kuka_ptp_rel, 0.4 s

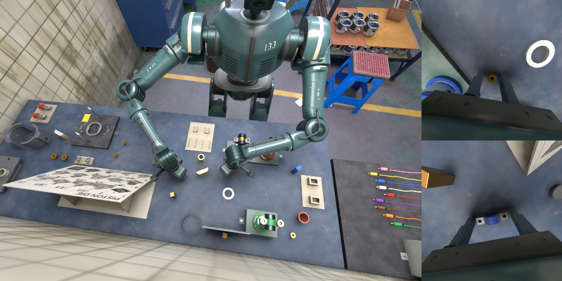R joints 66 48 -83 89 74 -80 69, 488 -270 835, 0 -1 -100, -47 -88 1, 79. L joints 64 8 -82 79 64 -90 115, 452 -18 841, 0 1 -100, 72 -70 -1, 36. Torso joints 418. Base. Camera 692 -55 1697, -41 -8 -91, -12 99 -4

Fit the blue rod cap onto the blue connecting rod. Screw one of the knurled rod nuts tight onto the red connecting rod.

R: GRIP(58.3)
L: PTP_REL {A1 0.10, A2 -0.28, A3 0.06, A4 -0.43, A5 0.07, A6 -0.05, A7 -0.17}
L: GRIP(15.3)
